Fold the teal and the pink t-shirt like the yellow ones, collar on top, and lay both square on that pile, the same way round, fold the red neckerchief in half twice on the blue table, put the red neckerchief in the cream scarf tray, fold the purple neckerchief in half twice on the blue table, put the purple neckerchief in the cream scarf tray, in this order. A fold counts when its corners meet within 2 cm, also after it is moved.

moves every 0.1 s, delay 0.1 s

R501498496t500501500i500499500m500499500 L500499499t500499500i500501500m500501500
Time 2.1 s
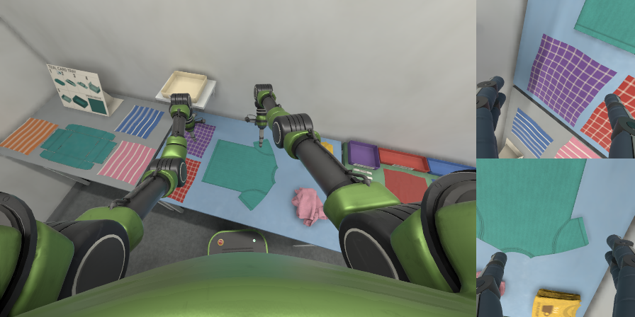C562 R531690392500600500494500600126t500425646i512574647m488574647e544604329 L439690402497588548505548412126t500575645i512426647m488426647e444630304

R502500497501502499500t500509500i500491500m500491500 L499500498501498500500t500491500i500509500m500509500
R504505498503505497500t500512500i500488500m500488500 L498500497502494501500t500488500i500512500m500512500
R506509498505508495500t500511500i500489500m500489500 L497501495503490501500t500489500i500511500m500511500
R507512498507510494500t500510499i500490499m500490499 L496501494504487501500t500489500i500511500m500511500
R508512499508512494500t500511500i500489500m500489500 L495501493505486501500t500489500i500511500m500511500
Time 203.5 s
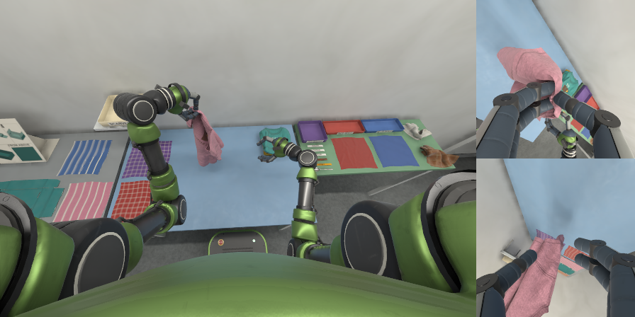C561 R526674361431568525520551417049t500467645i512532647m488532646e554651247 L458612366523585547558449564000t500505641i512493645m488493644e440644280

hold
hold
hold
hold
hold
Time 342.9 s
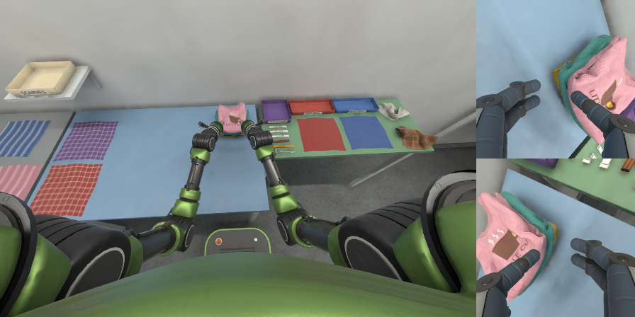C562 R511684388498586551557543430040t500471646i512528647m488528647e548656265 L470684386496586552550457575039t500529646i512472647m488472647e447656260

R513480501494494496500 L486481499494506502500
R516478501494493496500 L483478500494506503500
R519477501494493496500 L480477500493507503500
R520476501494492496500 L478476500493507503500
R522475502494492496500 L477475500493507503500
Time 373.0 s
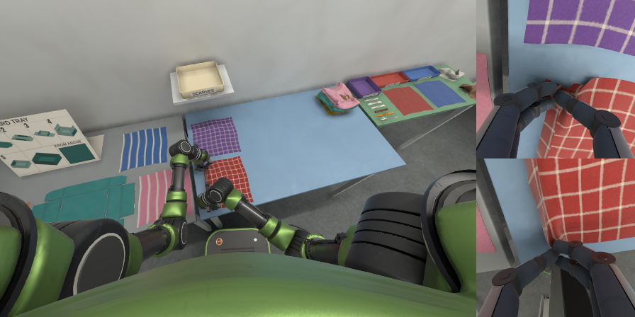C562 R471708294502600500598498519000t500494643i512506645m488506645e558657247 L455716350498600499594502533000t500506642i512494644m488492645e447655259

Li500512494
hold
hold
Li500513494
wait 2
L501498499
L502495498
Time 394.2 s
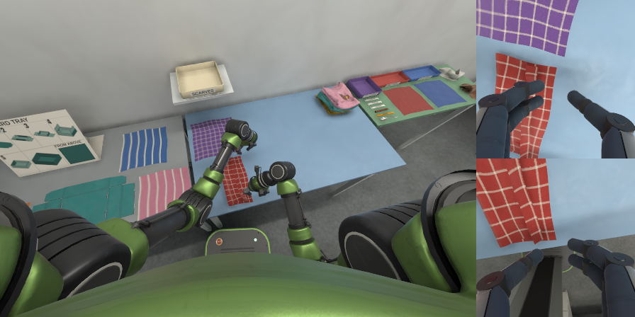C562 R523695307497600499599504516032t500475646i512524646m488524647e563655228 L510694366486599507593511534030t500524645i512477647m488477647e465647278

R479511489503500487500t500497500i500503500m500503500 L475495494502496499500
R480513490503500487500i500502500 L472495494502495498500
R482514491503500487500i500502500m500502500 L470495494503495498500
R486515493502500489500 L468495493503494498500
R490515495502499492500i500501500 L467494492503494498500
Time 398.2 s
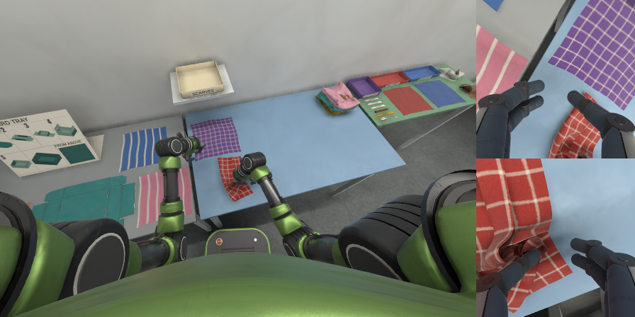C562 R514713328521598502597479512039t500471646i512528647m488528647e557657251 L449684354493597522575491566030t500524645i512477647m488477647e448656248

R496499513501501500500
R497500509
hold
R500499501500500500500
hold
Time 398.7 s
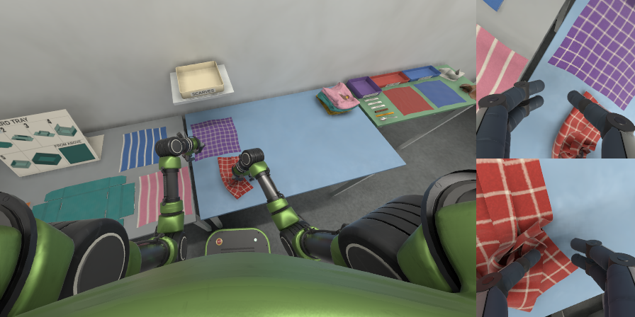C562 R513713333521598502597479510039t500471646i512528647m488528647e555656255 L449684354493597522575491566030t500524645i512477647m488477647e448656248

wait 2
R500500500
hold
R500500499500500501500
R501500499500500503500
R501501499500500505500
R501501499500500507500
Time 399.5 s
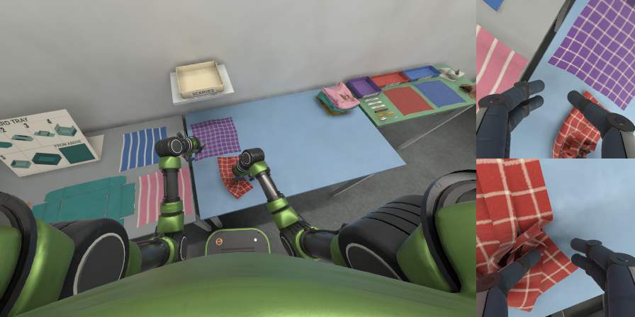C562 R513713333519598502598481511039t500471646i512528647m488528647e555656255 L449684354493597522575491566030t500524645i512477647m488477647e448656248

R501501499499500508500
R502501499499500509500
R502501500499500509500
R502502500499500509500
R502502500499500508500
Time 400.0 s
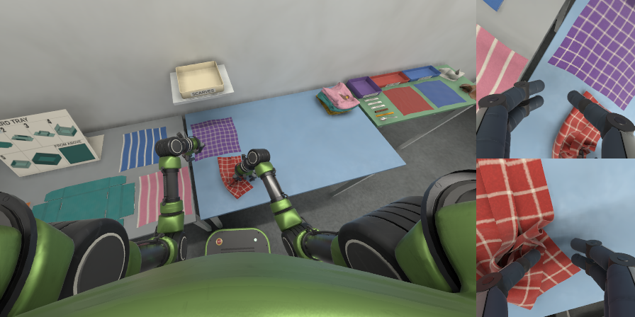C562 R513713333508600501599492511039t500471646i512528647m488528647e556656253 L449684354493597522575491566030t500524645i512477647m488477647e448656248

R501502499499500507500
R501501499500500506500
hold
hold
hold
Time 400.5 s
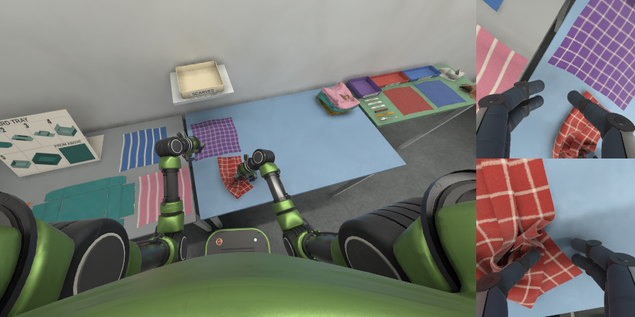C562 R513714333500600500599500511039t500471646i512528647m488528647e557656252 L449684354493597522575491566030t500524645i512477647m488477647e448656248

hold
R500499500
R500498502
R499498503
R499498504
R499498504
R499498503t500501500i500499500m500499500
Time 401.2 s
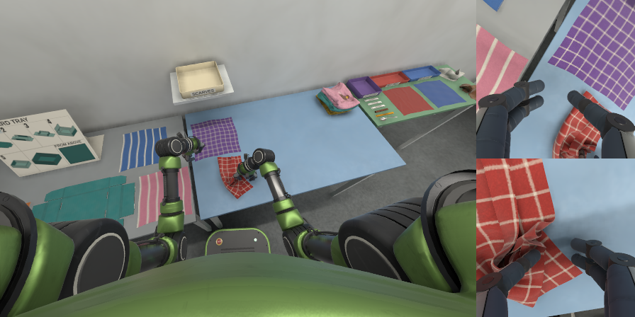C562 R513714334500600500599500511039t500471646i512528647m488528647e557656253 L449684354493597522575491566030t500524645i512477647m488477647e448656248

R499498502t500505499i500497499m500496499
R498499500t500503500i500497500m500496500
R498499500t500505498i500496499m500496499
R498499499t500511497i500491498m500492498
R498499499t500501500i500500501m500499500
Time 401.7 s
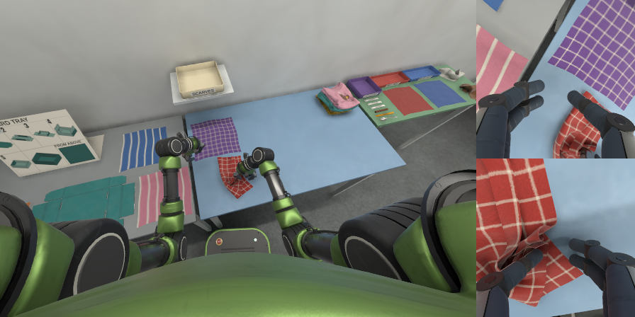C562 R512714335500600500599500511033t500475645i512525646m488524646e556656254 L449684354493597522575491566030t500524645i512477647m488477647e448656248

R498499499t500505499i500496499m500495499
R498500499t500498502i500500501m500500501
R498500499t500502500i500497500m500498500
R498500499t500509497i500493498m500494498
R498499499t500503501i500496501m500497501
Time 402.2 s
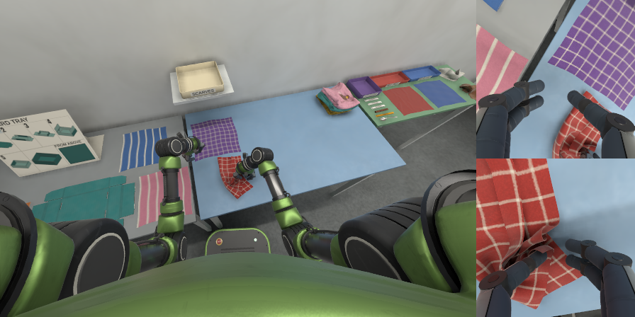C562 R511713335500600500599500511024t500480645i512521646m488520646e556656254 L449684354493597522575491566030t500524645i512477647m488477647e448656248

R498499499i500497501
R498499499t500499503i500498502m500499502
R498499499t500499500i500499500m500500501
R498500499t500507497i500495498m500494498
R498500499t500503500i500496500m500496500
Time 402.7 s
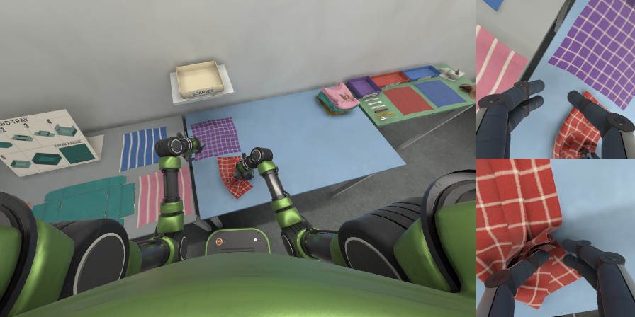C562 R511713335500600500599500511016t500484646i512516647m488517647e556656254 L449684354493597522575491566030t500524645i512477647m488477647e448656248

R498500499t500504499i500496499m500496499
R498499499t500508497i500493498m500493498
R498499499t500503501i500496500m500496500
R498499499
R498499499t500499503i500499502m500498502
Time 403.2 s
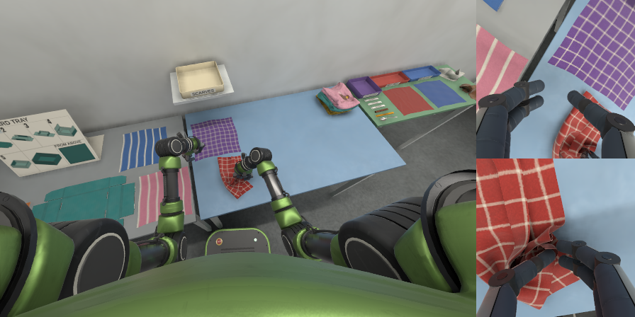C562 R510713335500600500599500511000t500492643i512509645m488509645e556656255 L449684354493597522575491566030t500524645i512477647m488477647e448656248

Rt500503501i500497501m500497501
R499500499t500505500i500496500m500496500
Rt500505500i500495500m500494500
Rt500505500i500495500m500495500
Rt500505500i500494500m500495500
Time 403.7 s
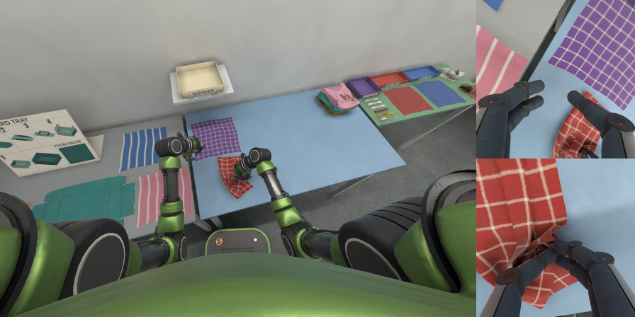C562 R509713335500600500599500511000t500494646i512506647m488506647e556656255 L449684354493597522575491566030t500524645i512477647m488477647e448656248

Rt500507497i500494498m500495498
Rt500516491i500486493m500487494
Rt500524485i500480489m500481490
Rt500524485i500479488m500480489
Ri500481490
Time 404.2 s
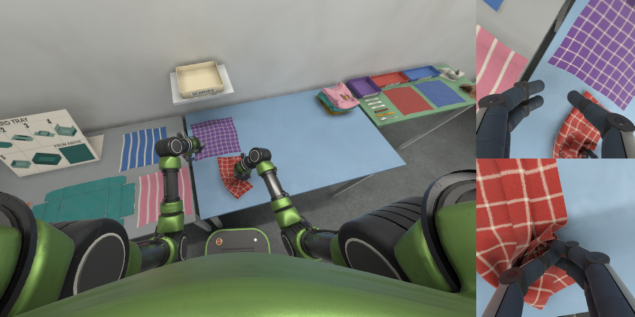C562 R509714335500600500599500511000t500499644i512502646m488502647e556656255 L449684354493597522575491566030t500524645i512477647m488477647e448656248

Rm500482490
Rt500520488
R500499499
R501498497
R502496496
R503495493
R503494492
R504493491
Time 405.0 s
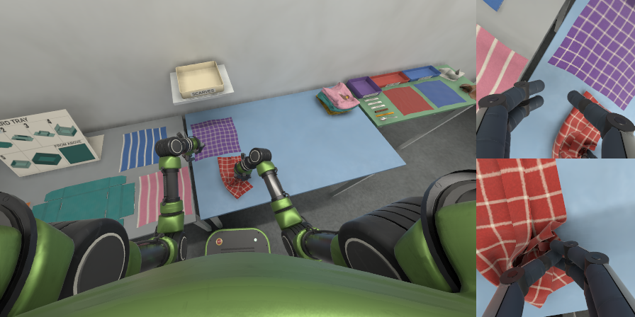C562 R509713334500600500599500511000t500500644i512502646m488501646e556656254 L449684354493597522575491566030t500524645i512477647m488477647e448656248

R504493491
R504493491
R504493491
R503493491
R503494492
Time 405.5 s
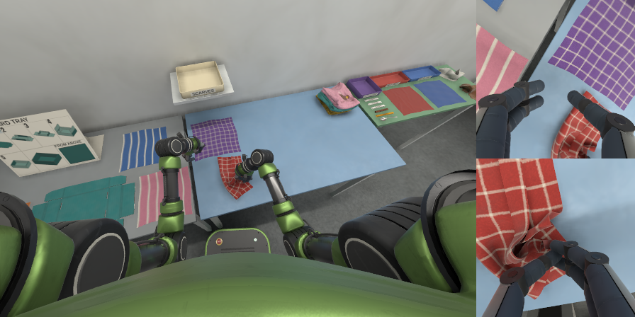C562 R511710331500600500599500511000t500500644i512501646m488501646e557657251 L449684354493597522575491566030t500524645i512477647m488477647e448656248

hold
hold
hold
hold
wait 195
R501498497500500498500 L511502501500502498500t500501500i500499500m500499500
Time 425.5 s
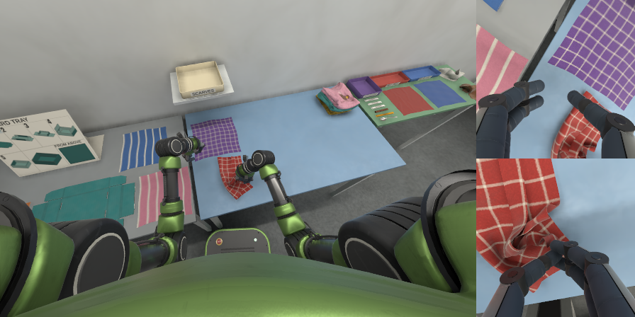C562 R512709329500600500599500511000t500500644i512501646m488501646e558657249 L449684354493597522575491566030t500524645i512477647m488477647e448656248

R501497495500500496500t500517490i500486492m500486492 L523505503500504496500t500502500i500498500m500498500
R501496493501499494500t500503497i500497497m500497497 L534508505499507494500
R501496492501499493500t500495501i500503500m500503500 L540510506499509493500t500502500i500497500m500497500
R501496492501498492500t500486501i500512500m500512500 L543511507499511492500t500502500
R500496492501498491500t500493501i500505500m500505500 L544512507499512491500t500503500i500497500m500497500
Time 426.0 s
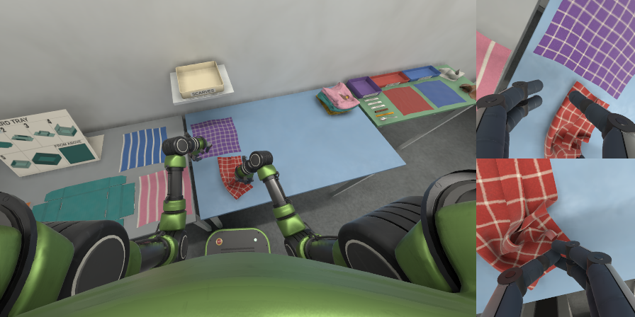C562 R512708327506600501599494512000t500497644i512504646m488504646e558657248 L460687356500598521578487561034t500526646i512475647m488475647e448656249

R500497492501498490500t500487501i500511500m500512500 L545513508499513490500
R500497492501498490500t500496501i500504501m500504501 L545514507498514489500t500503500i500497500m500497500
R500498492502499490500t500491500i500509500m500509500 L543516507498514489500
R499498493502498490500t500496500i500504500m500504500 L541516507498514489500t500503500i500497500m500497500
R499499493501498490500t500492500i500508500m500508500 L538517506498514490500
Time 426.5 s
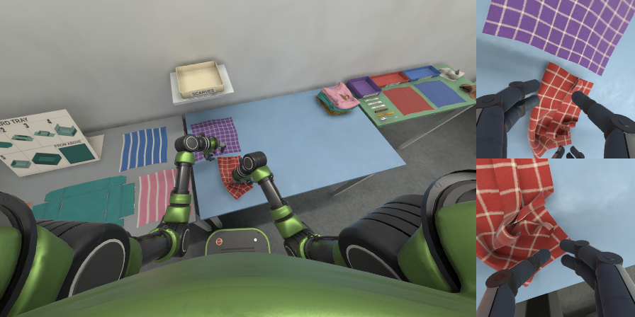C562 R512707324519598503597481514015t500483645i512515647m488515646e558657248 L477693359516597518586477546042t500530646i512471647m488471647e449656255

R499499495501498491500t500497500i500504500m500504500 L534517506499513490500t500503500i500497500m500497500
R499500496501499493500t500495500i500506500m500506500 L529518504499511491500i500497500
R498500498501499495500 L524518504499509492500t500502500m500497500
R498501498 L518517503499507494500
R498502498m500501500 L514516503500505496500
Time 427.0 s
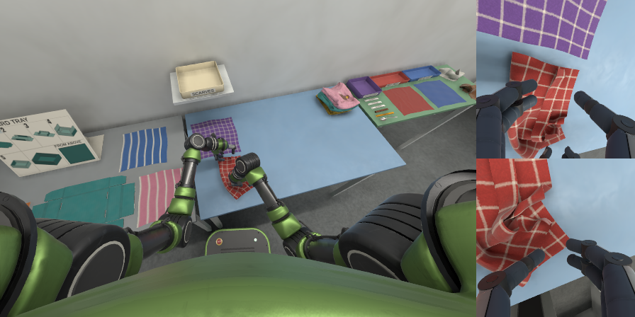C562 R512707323529596505594471515029t500477645i512522646m488522646e557657249 L489700361530595512589468533048t500533646i512468647m488468647e450654262

R498504498 L511516502
R498506499 L509516501
R498507499 L507515501500500500500
R498507500500501501500 L505514500
R498506500 L504513500
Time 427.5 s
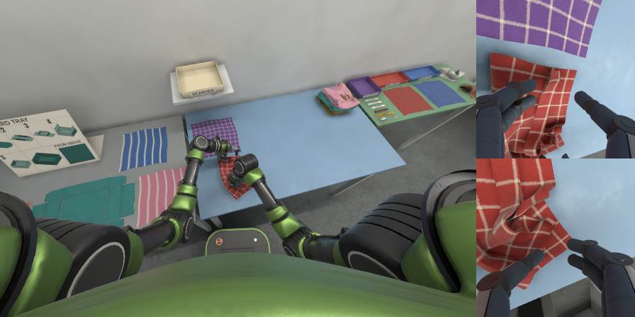C562 R511709323530595505594470516030t500476645i512523646m488523646e557657249 L493706362533594511589465530049t500534646i512468647m488467647e451654265

R498506500 L502512499
R498505500 L501510499
R499505499 L501507499
R500506499 L500506499
R500507499 L500507499
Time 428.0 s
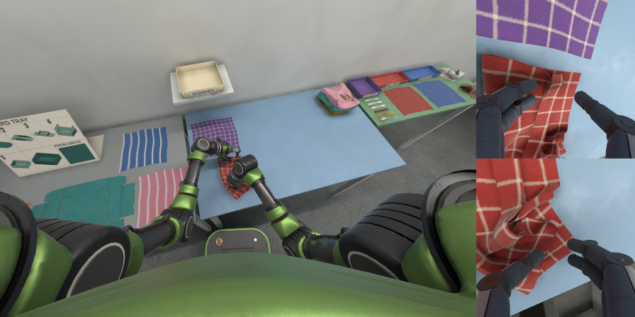C562 R510711323529596505594471515030t500476645i512523646m488523646e557657250 L494710362533594511589466530049t500534646i512468647m488467647e451653266

R500507499 L500506499
R500506499 L500506499
hold
hold
hold
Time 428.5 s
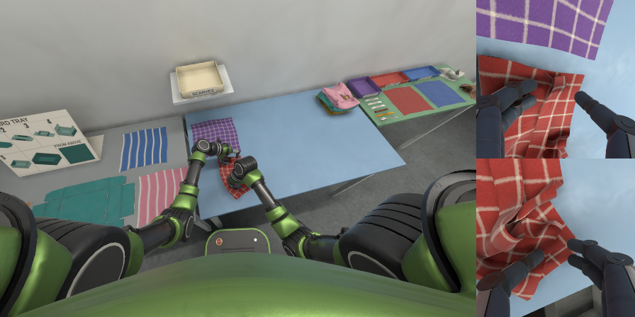C562 R510714323529596505595471515030t500476645i512523646m488523646e557657250 L494713362533594511589466531049t500534646i512468647m488467647e451653266

Li500499500
hold
R501500500t500499500 Lm500499500
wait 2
Rt500499501 Li500498500
R501501499 Lm500499500
Rt500499501
R501501499
hold
R500501498 Li500498501
R500501496
R499501493t500498500 Li500497501m500498500
R499501491
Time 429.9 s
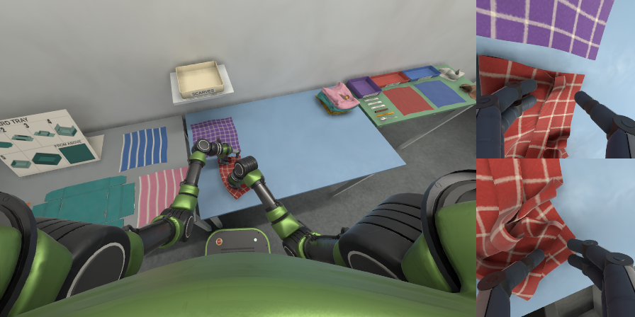C562 R510714323528596505595471515029t500477646i512523646m488523646e557657250 L494713362532594511589466530049t500534646i512468647m488467647e451653266

R499501490
R499500489 Li500497500
R499500489
R500500488
R500501488t500498501 Lm500499500
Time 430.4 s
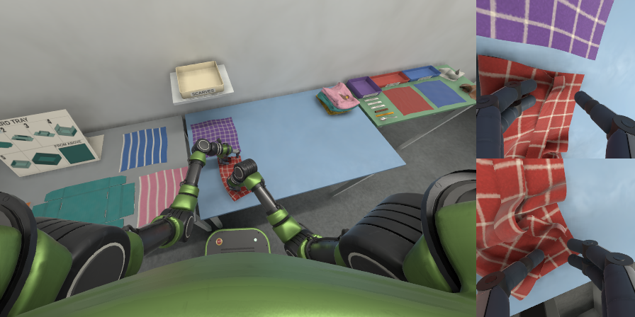C562 R510714319529596505595471515030t500476645i512523646m488523646e558657247 L494713362532594511589466530049t500534646i512467646m488467646e451653266

R501501488
R501501488
R502501488t500497501
R502501488
R502501488 Li500497501
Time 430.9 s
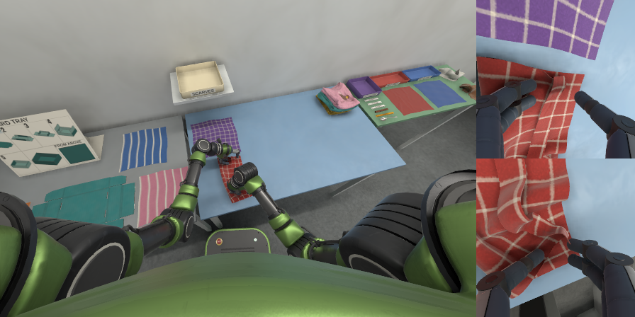C562 R510714315529596505595471515030t500476645i512523646m488523646e560657244 L494713362532594511589466530050t500534646i512467646m488467646e451653266

R502501488
R503501488t500497501
R504501488 Lm500500501
R505501489
R505501489
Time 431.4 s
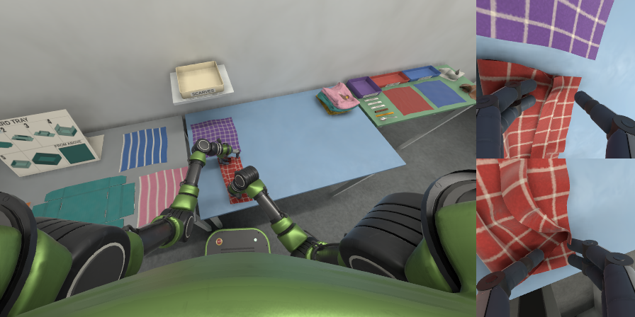C562 R511714311528596505595471515031t500476646i512523646m488523646e563656241 L494713362532594511589466531050t500534646i512467647m488467647e451653266

R506501489
R507501489
R507501490 Lm500499500
R507501491
R507501491t500499500
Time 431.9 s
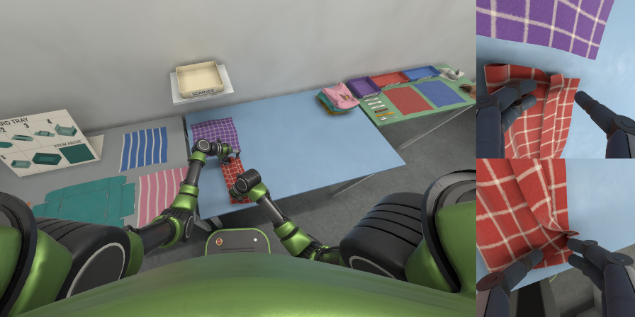C562 R513713308528596505595471515032t500474646i512523646m488523646e565656238 L494713362532594511589466531049t500534646i512467647m488467647e451653266

R506501492t500500501
Rt500501500
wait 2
Rt500501500
Rt500501500 L500500501501500500500m500499499
hold
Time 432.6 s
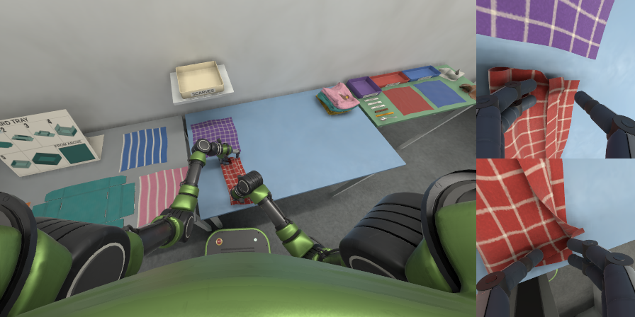C561 R514711308528596505595471515031t500475646i512523646m488523646e567653238 L493710364532594511589466532049t500534646i512467647m488467646e451651267

Rt500502499
hold
Lm500500501
R501499498
R500497498500499499500t500498500i500501500m500501500
R500495497
R500493497
R500492498500500500500i500501500m500501500
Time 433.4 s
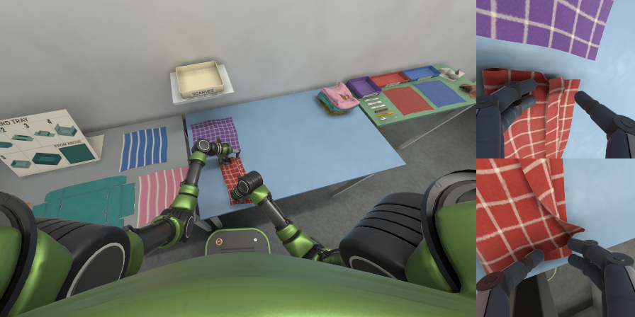C561 R514710307529596505594470516031t500476645i512524646m488523646e567653238 L493710364532594512589466531050t500534646i512467647m488467647e451651267

R501491498499500503500t500498500i500502500m500502500 Lm500501500
R502490499499500506500
R504490499498500509500t500498500i500502500m500502500
R505489500498500512500
R506489500498500514500t500498500i500502500m500502500
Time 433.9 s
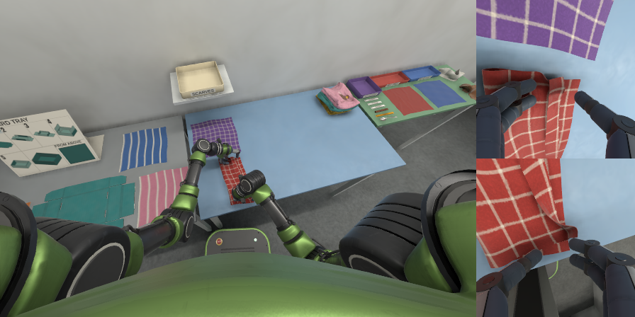C562 R515710305525597504596475516035t500473645i512526647m488525647e567655234 L494713363532594511589466531049t500534646i512467647m488467647e451653266

R507489501498500514500 Lm500500499
R507490501498500514500m500502500 Li500498500
R506490501499500512500i500501500
R505492501499500509500 Lm500499500
hold
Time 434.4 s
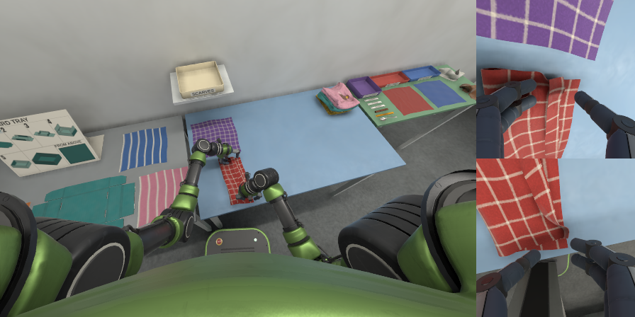C561 R517703307507600501598493517039t500471645i512528647m488528647e567652232 L493710364532594512589466531049t500534646i512467647m488468646e451651267

hold
R500499499500500501500
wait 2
L500500499
R501500501t500502500i500498500m500498500
R503501504t500505499i500495499m500495499
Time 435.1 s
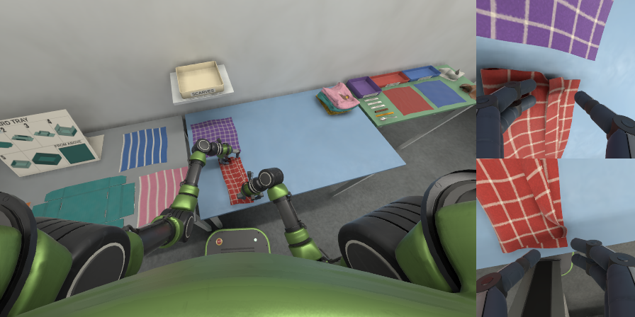C561 R517702307502600500598498517040t500471645i512528647m488528647e566652230 L493710364532594512589466531050t500534646i512467646m488467646e451651267

R504502507500499500500t500502500i500498500m500498500
R505503509500498500500t500508498i500493498m500493498
R505503509500497500500t500501500i500499500m500499500
R506504510500497500500t500507499i500494499m500494499 Li500499501
R505504509500497500500t500498501i500501501m500501501
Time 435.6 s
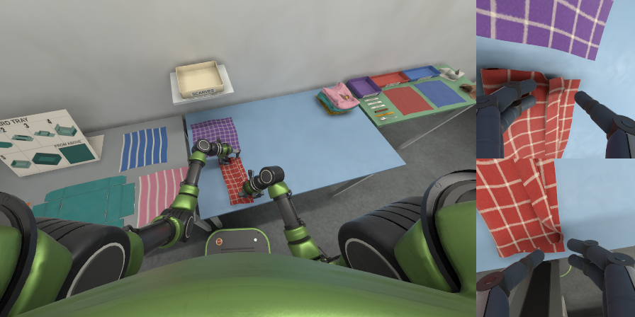C561 R519703310502600500598498519028t500478644i512522646m488523645e565652232 L493710364532594512589466531050t500534646i512467646m488467646e451651267

R504506507t500504499i500496499m500496499
R503507504500498499500t500498501i500502501m500502501
R502507502t500505499i500496499m500497499
R501508501t500498501i500501501m500500501
R500508500t500503500i500497500m500497500
